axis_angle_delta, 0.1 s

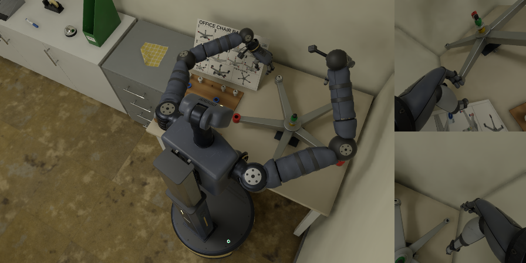R 620 -219 1176, 0 0 -100, 100 0 0, 96, tips 15 -12 123, 21 106 124, 4 106 125, -13 107 122, -28 104 102. L 632 121 927, 1 0 -100, -21 98 0, 35, tips 15 -22 124, 24 -71 125, 6 -72 125, -10 -40 66, -21 -39 60. Base. Camera -302 -423 2300, 29 37 -88, 65 -76 -11

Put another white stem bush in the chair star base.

right position: 0.0 0.0 0.0; thumb: 0.0 0.0 0.0
left position: -3.2 5.4 -0.7; rotation: 0.03 0.14 -0.99 5.1; gripper: 3.5; thumb: 0.0 0.0 0.0; index: 0.0 0.0 0.0; middle: 0.0 0.0 0.0; ring: 0.0 0.0 -0.1; little: 0.1 0.0 0.0
base: 0.0 0.0 0.0
